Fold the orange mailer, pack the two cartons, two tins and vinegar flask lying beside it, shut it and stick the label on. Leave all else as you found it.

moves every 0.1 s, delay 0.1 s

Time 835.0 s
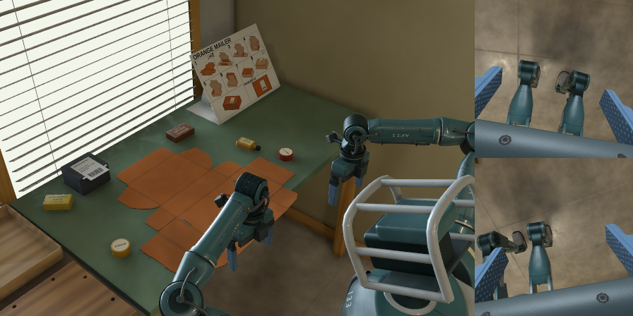C537 R575741531499600500572501569110e649683514 L508745475500600500572500569110e472714414

hold
R500499500 L500499500
R500495500e500495500 L500495500e500495500
R500489500e500489500 L500489500e500489500
R500484500e500483500 L500484500e500483500
R500480500e500480500 L500480500e500480500
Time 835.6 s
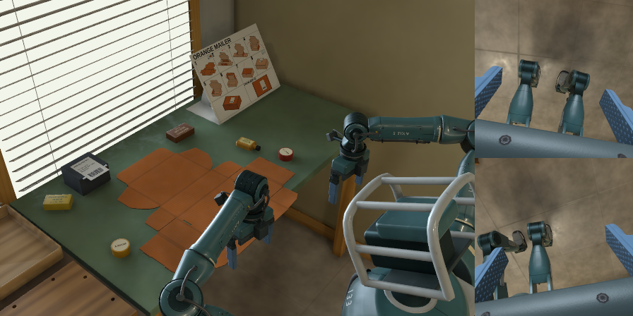C537 R575738531499600500572501569110e649681514 L508742475500600500572500569110e472712414

R500476500e500478500 L500476500e500477500
R500473500e500477499 L500473500e501476501
R500474500e500477499 L500474500e501476500
R500477500e500478500 L500477500e500478500
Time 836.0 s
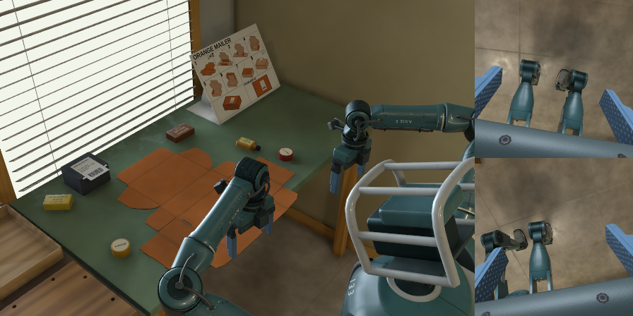C537 R575728531499600500572501569110e649672514 L508732475500600500572500569110e472702414

R500479500e500478500 L500479500e500478500
R500479500e500479500 L500479500e500479500
R500480500e500479500 L500479500e500479500
R500479500e500479500 L500479500e500479500
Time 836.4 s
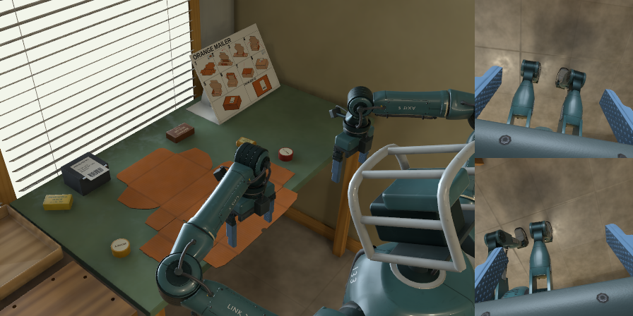C537 R575719531499600500572501569110e649663514 L508723475500600500572500569110e472693414

R500480500e500479500 L500480500e500479500
R500478500e500479500 L500479500e500479500
R500479500e500479500 L500479500e500479500
R500479500e500479500 L500479500e500479500
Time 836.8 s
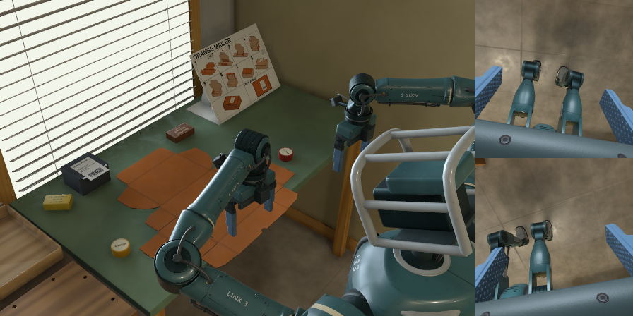C537 R575710531499600500572501569110e649654514 L508714475500600500572500569110e472684414

R500479500e500479500 L500479500e500479500
R500480500e500479500 L500480500e500479500
R500481500e500479500 L500480500e500480500
R500479500e500479500 L500479500e500479500
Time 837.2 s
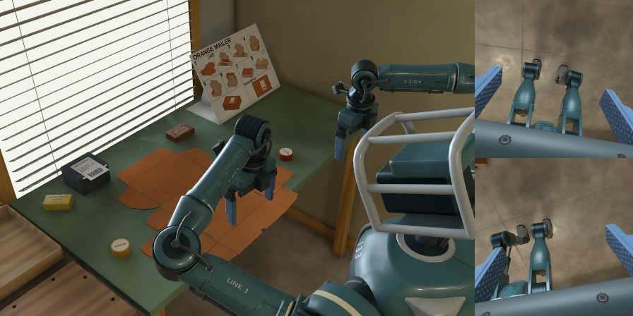C537 R575701531499600500572501569110e649645514 L508705475500600500572500569110e472675414

R500478500e500479500 L500479500e500479500
R500480500e500479500 L500480500e500479500
R500480500e500479500 L500480500e500480500
R500480500e500479500 L500480500e500480500
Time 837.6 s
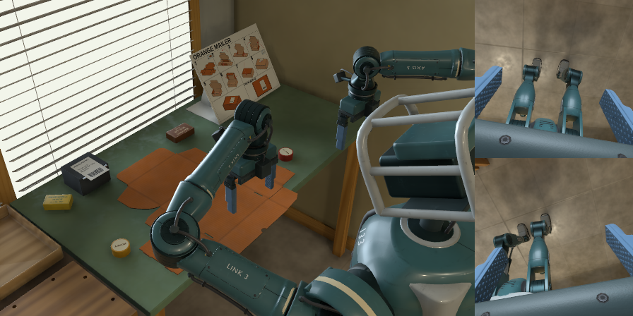C537 R575692531499600500572501569110e649636514 L508696475500600500572500569110e472666414

R500481500e500480501 L500481500e499480500
R500486500e500482502 L500486500e499483499
R500492500e500489501 L500492500e499489499
hold
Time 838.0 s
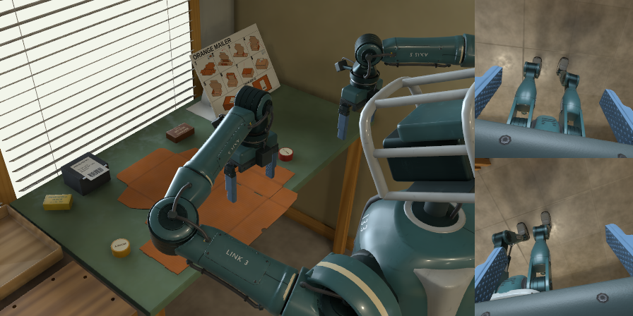C537 R575685531499600500572501569110e649628514 L508689475500600500572500569110e472658414

hold
hold
hold
hold
hold
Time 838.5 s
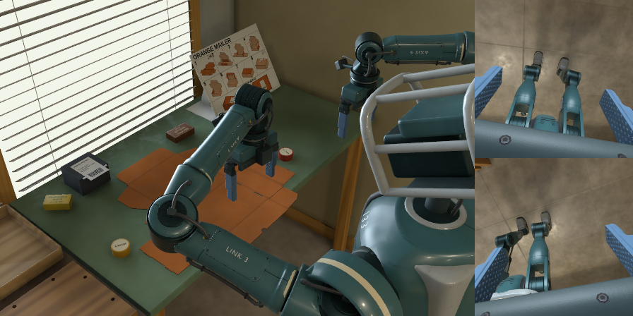C537 R575684531499600500572501569110e649627514 L508688475500600500572500569110e472657414

B504497501
B510492503
B516486504
B522481506
B528476507
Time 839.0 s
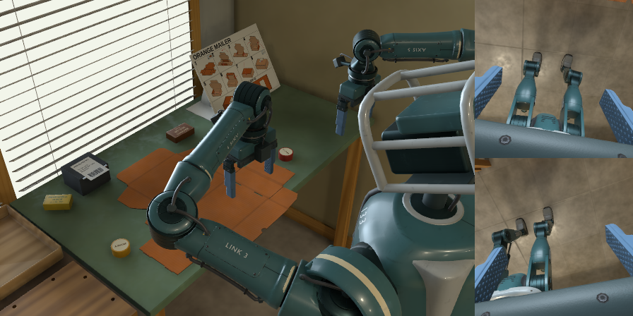C537 R574684535499600500572500570110e648627519 L507688479500600500572500570110e472657417

B533472509
B537469509
B540467510
B543465511
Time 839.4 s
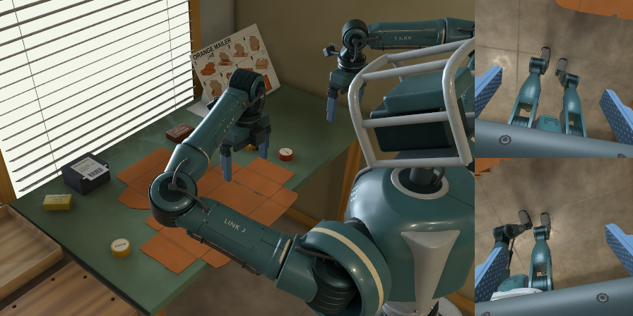C537 R570684552499600500570501572110e644627538 L504688494500600500570500571110e470657432

B544464512
B545463512
B545462512
B544463512
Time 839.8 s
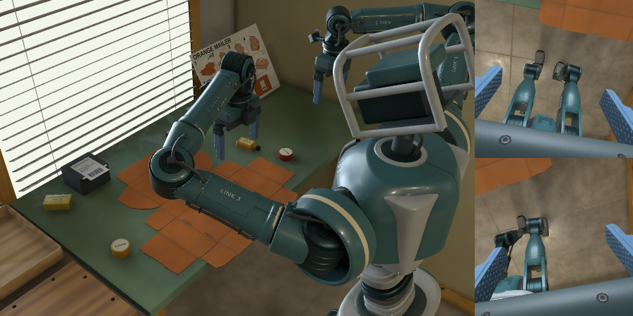C537 R563684575499600500567501574110e638627563 L499688515500600500568500574110e468657452

B541465511
B538468510
B535470509
B531474508
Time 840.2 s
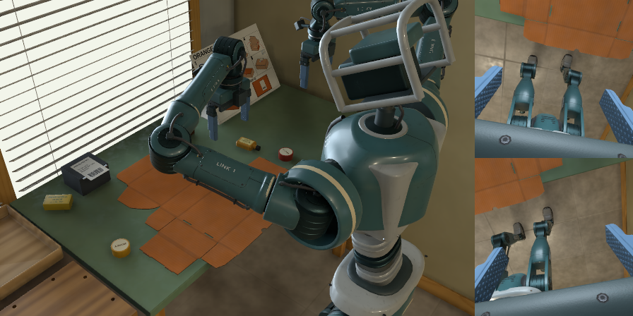C537 R556684598499600500565501576110e631627588 L494688536500600500565500576110e465657471

B526478507
B521483506
B515488504
B509493502
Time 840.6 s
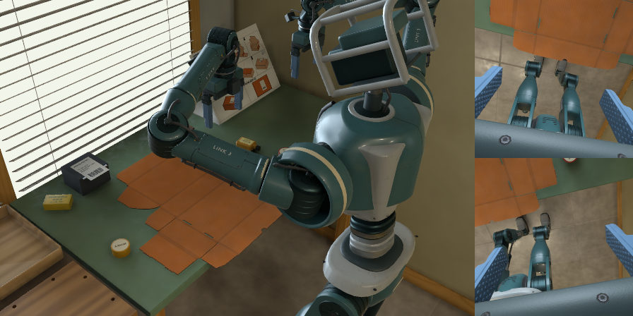C537 R551684611499600500564501577110e626627604 L491688548500600500564500577110e462657483

hold
hold
hold
hold
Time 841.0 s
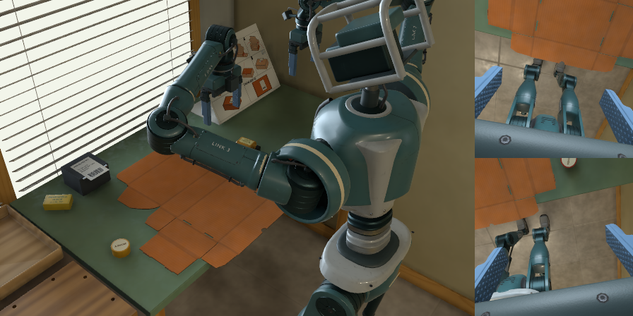C537 R550684615499600500563501578110e625627607 L490688551500600500563500577110e462657485

hold
hold
hold
hold
L501500500
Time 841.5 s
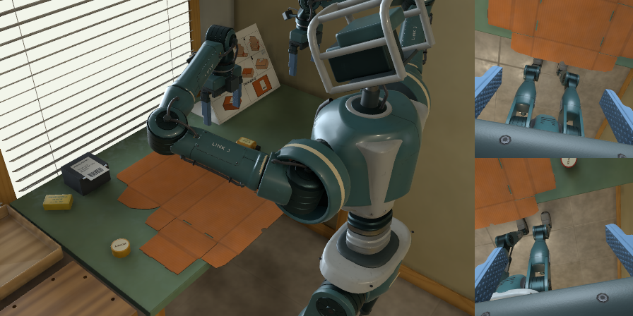C537 R550684614499600500563501578110e625627607 L490688551500600500563500577110e462657485

L503501501501499498500
L507503503502497495500
L511505505502496493500
L515506506503494490500e498505498
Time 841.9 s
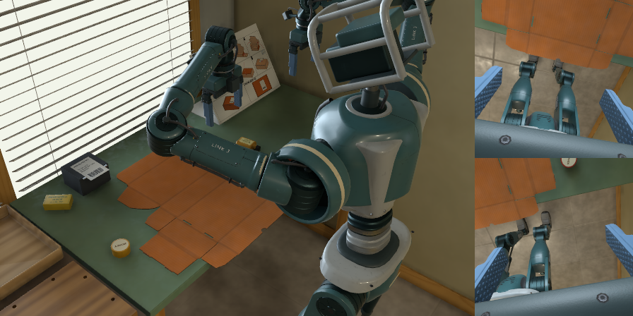C537 R550684615499600500563501578110e625627607 L491689551503600501562497578110e461658485

L520506508504492487500e498504497
L524505508504490484500e497508496
L528504509504489481500e497511497
L531502511503486478500e496513495
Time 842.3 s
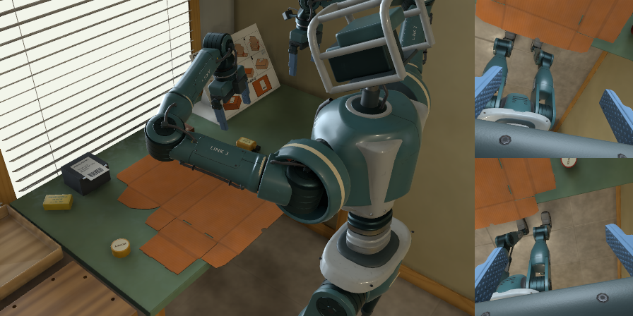C537 R550684615499600500563501578110e625627607 L501691555523597508549481585110e461661484

L533498512502484475500e496513494
L534493512500482471500e496515494
L534488513498480468500e496516493
L533483515496478465500e496518492
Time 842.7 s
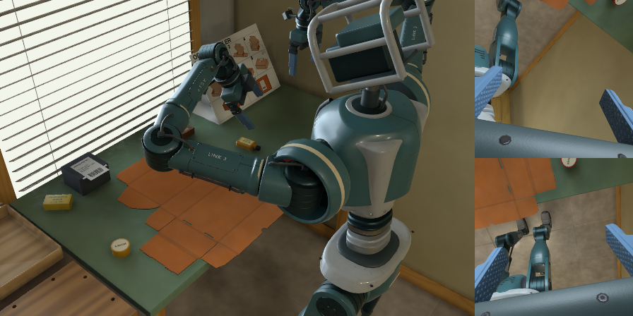C537 R550684615499600500563501578110e625627607 L515690560554582519516467593110e459666482

L530478516493476462500e496521491
L524472517490475459500e497520490
L516468519487474456500e497520489
L506467521484475454500e498521490
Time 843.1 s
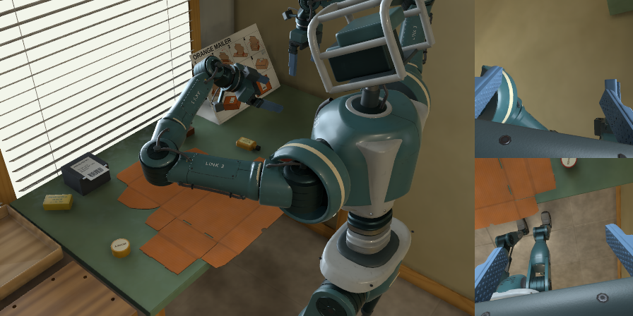C537 R550684615499600500563501578110e625627607 L526680567581546536467484593110e458674479

L495466522481475452500
L484469524478475449500
L473474525475476447500
L462483525474477446500
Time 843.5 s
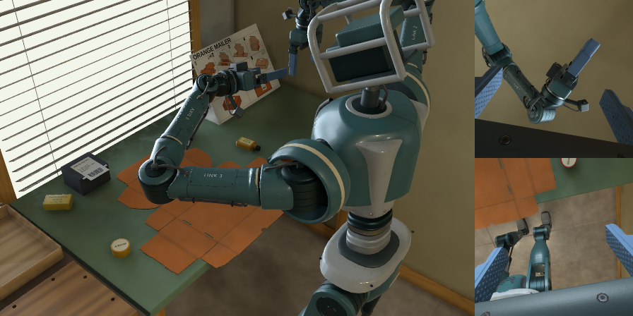C537 R550684615499600500563501578110e625627607 L523666576580501560445543572110e457683474

L452494524473477444500
L444507522472477442500
L441520518473478442500
L439534513473478442500
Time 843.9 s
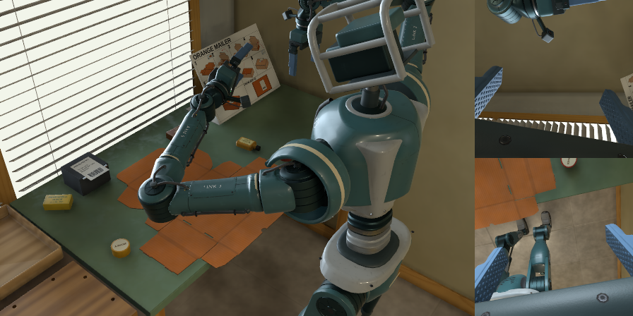C537 R550684615499600500563501578110e625627607 L502665586545479587489595529110e457691468

L442547506473478444500
L445559499474477445500e504516484
L452569490474476447500e505516485
L461575482475475450500e505515485
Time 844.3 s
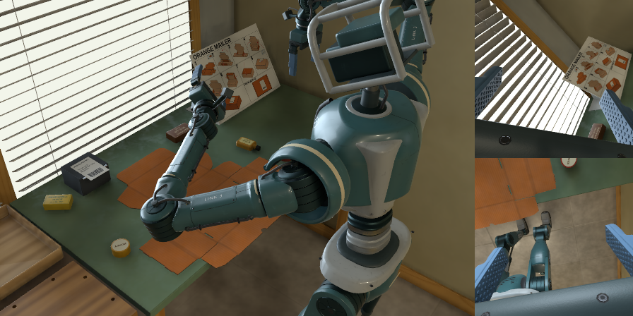C537 R550684615499600500563501578110e625627607 L479687587501497600561579501110e459699461

L470578473475474453500e505513485
L479579466476473456500e506512486
L488576459476474460500e506510486
L496572454476474463500e505509487
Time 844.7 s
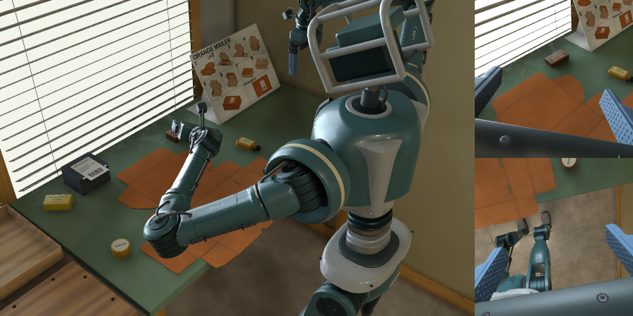C537 R550684615499600500563501578110e625627607 L467719575477540589596525513110e461705455

L503565451477475468500e505508488
L508558449477476472500
L513550448477477476500
L515542449478479479500
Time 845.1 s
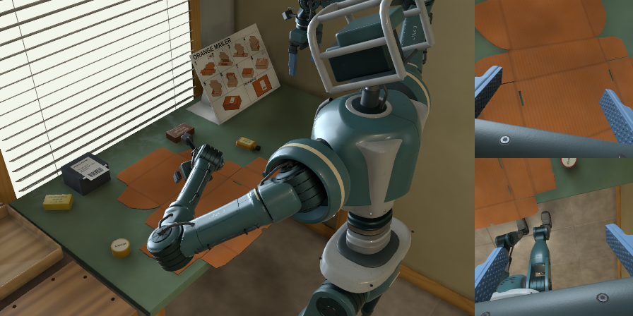C537 R550684615499600500563501578110e625627607 L469746554478577560589491545110e464709449

L516534452480482483500
L515527455482484486500
L514521460484486489500
L514516466485488491500
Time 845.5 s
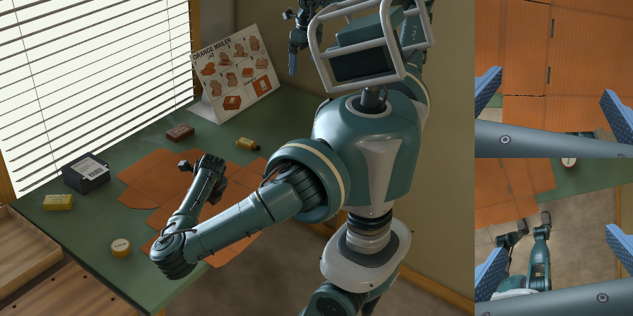C537 R550684615499600500563501578110e625627607 L476760534486594531570487570110e466711445

L512511473488491493500
L509508478490493494500
L506505484493495496500
L503503491496497498500
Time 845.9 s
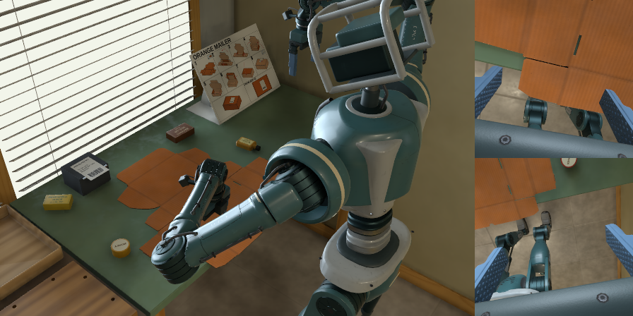C537 R550684615499600500563501578110e625627607 L481764523493599513560493580110e467712443

L501501496
hold
hold
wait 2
R499501499499502501500
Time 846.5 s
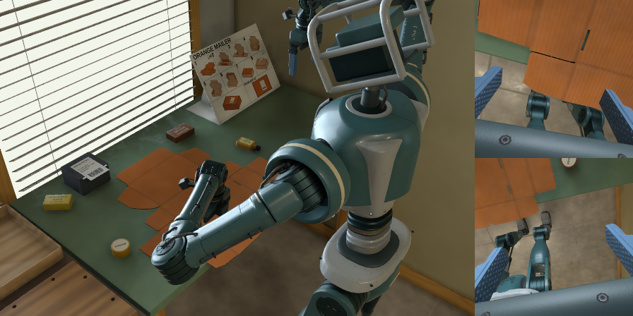C537 R550684615499600500563501578110e625627607 L481764521494599511559495581110e467712442

R498503497497505502500
R498505495494508504500
R496506492492512506500e509505500
R494506490489516508500e511505499
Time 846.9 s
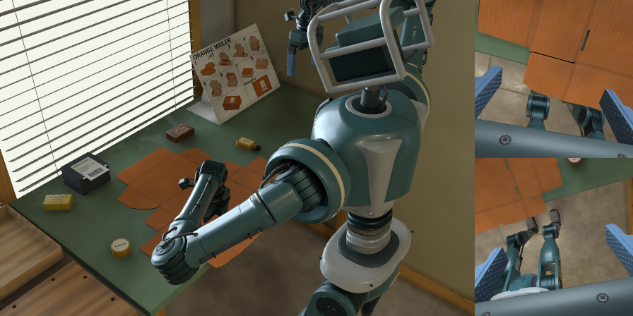C537 R549685613496600496568506573110e626628608 L481764521494599511559495581110e467712442

R492506488486520509500e513507500
R490506486482524510500e515510502 L500500500
R487505485479528511500e517512502
R484502485475532511500e518515503
